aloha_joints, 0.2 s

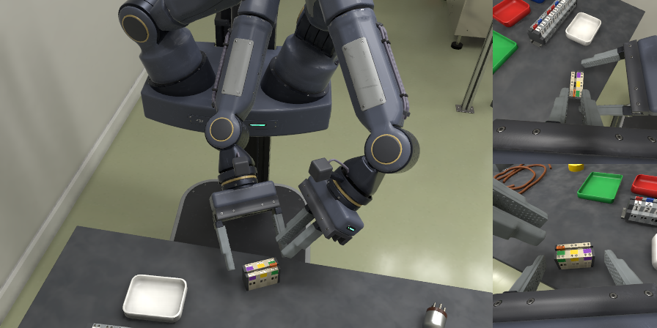R joints 112 -80 123 99 152 27 66, 587 94 42, 76 32 -57, 39 -92 0, 86. L joints -23 52 -50 84 70 66 62, 594 143 94, 26 -63 -73, -92 -39 0, 18. Torso joints 510. Camera 1098 126 734, -73 -7 -68, -10 99 0
[-0.394, 0.900, -0.869, 1.470, 1.221, 1.143, 1.089, 0.16, 1.947, -1.394, 2.151, 1.734, 2.661, 0.480, 1.160, 0.78, 0.510]

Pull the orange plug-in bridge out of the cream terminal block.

[-0.388, 0.935, -0.833, 1.464, 1.246, 1.102, 1.079, 0.16, 1.971, -1.441, 2.155, 1.689, 2.683, 0.482, 1.164, 0.78, 0.510]
